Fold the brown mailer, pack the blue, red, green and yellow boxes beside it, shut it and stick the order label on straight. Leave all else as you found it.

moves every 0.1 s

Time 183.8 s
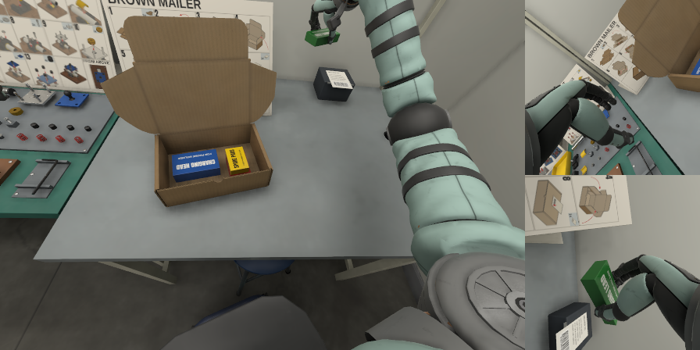C555 R544547401533588535441490580036t510512604i518560606m504561605e577553318 L407550305501599517494517402052t513493605i518428606m504428605e372535212 E478540

R500478499e495474493 L500478499e504481500
R500478498e494475494 L501479498e504481500
R500481498e494478494 L501481499e504483500
R500483499e494478494 L500482500e504484501
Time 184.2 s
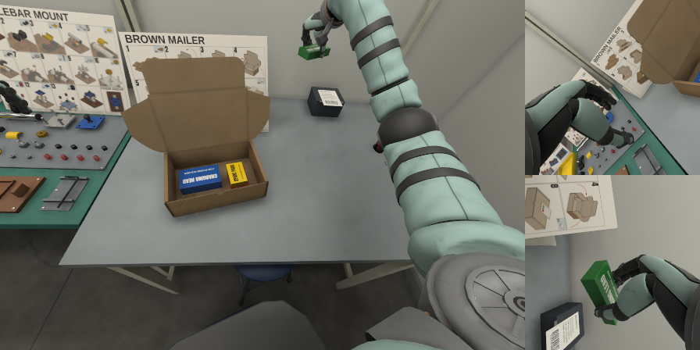C552 R541550407533588535441490580036t510512604i518560606m504561605e573552321 L405553310501599517494517402052t513493605i518428606m504428605e372536216 E478540

R501482500e494476494 L500481500e504483500
R500479499e494475494 L500480499e504481500
R500480498e494477495 L500481499e504483500
R500482499e493478495 L500482499e504484502
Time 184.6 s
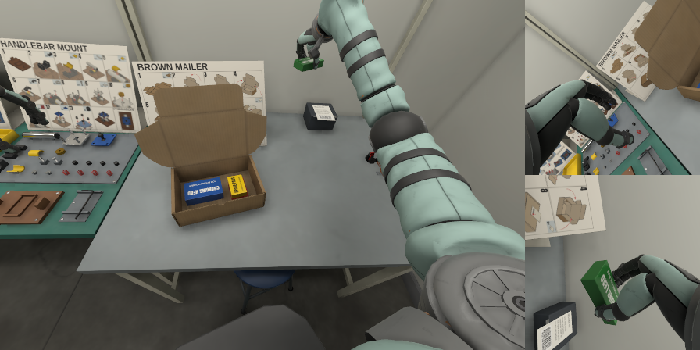C550 R538553413533588535441490580036t510512604i518560606m504561605e569554325 L402556316501599517494517402052t513493605i518428606m504428605e371540221 E478540

R500482500e492478495 L500482500e504484501
R500482499e493478495 L500482500e504484501
R500482498e493477495 L501482499e504484502
R500481499e491475495 L501481499500500500500e504482501
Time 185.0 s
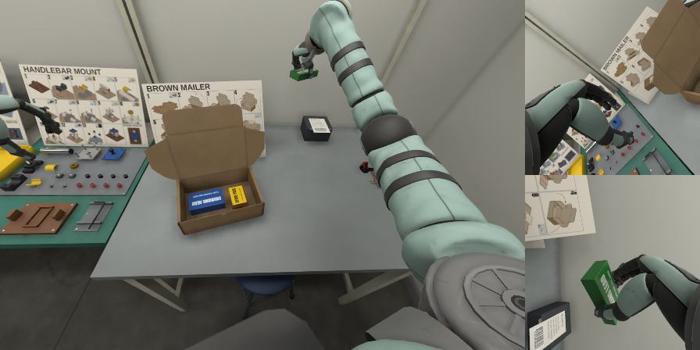C547 R536556419533588536440490580036t510512604i518560606m504561605e564554328 L400559321501599517495517402052t513493605i518428606m504428605e371543225 E478540

R500483499e491475495 L500482500e504482501
R500488499500500500500e492479495 L500487500e504485501
R500494499499500500500 L500493500499500500500e502493501
L500498500e501497502
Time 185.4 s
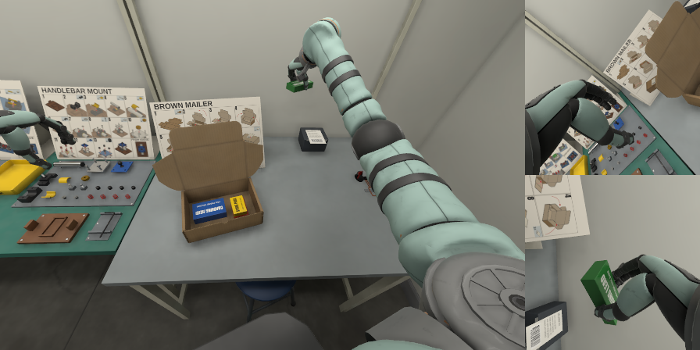C546 R533560423533588535440491580036t510512604i518560606m504561605e560554330 L398563325501599516495516401052t513493605i518428606m504428605e370544229 E478540

R500500500 Le500500501
R500497500
hold
hold
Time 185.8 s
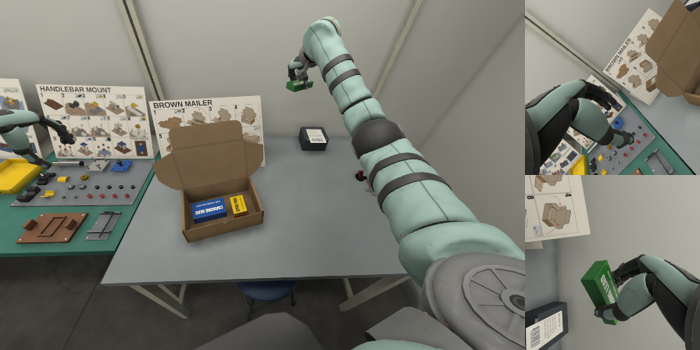C546 R534560423533588535440491580036t510512604i518560606m504561605e560554329 L398563325501599516495516401052t513493605i518428606m504428605e371543228 E478540

R501509489501501500500
R501524482501502500500
R502535477500502500500t504524494i499486496
R501541473500503500500t504527493i499484495m499491497
